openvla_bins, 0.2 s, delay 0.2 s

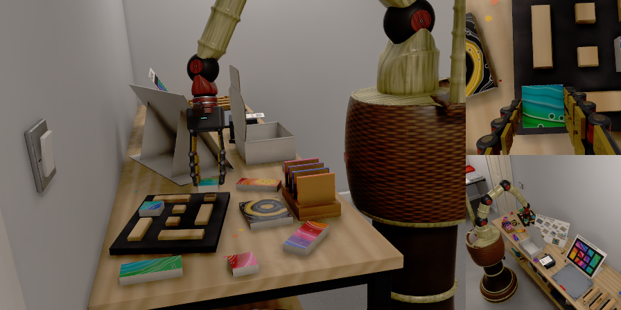R -61 57 1160, 5 100 2, -99 5 12, 49. Base. Camera 1307, -8 -95 -29

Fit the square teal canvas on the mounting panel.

127 130 130 128 128 128 78 128 128 128
